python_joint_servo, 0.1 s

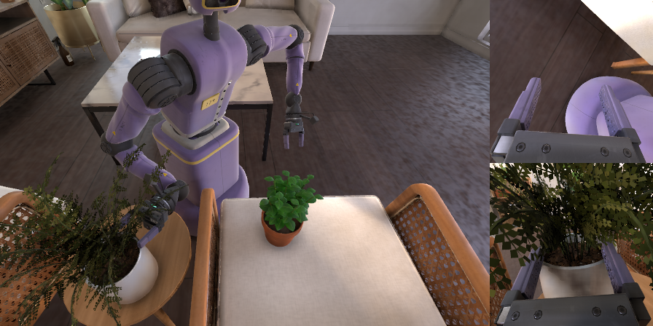R joints -17 27 -5 113 -85 -93 109, 243 -390 551, 29 -93 24, -96 -30 2, 68. L joints -13 89 -28 116 -31 -4 109, 297 255 432, 45 -40 -80, -35 -90 25, 68. Torso joints 14. Camera 589 -391 1048, -44 52 -73, 75 66 2
right.servo_j([-0.304, 0.479, -0.086, 1.968, -1.488, -1.623, 1.908])
right.gripper.move(0.068)
left.servo_j([-0.224, 1.549, -0.497, 2.029, -0.545, -0.071, 1.894])
left.gripper.move(0.068)
torso.move(0.014)

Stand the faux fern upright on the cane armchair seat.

right.servo_j([-0.268, 0.493, -0.056, 1.939, -1.461, -1.608, 1.911])
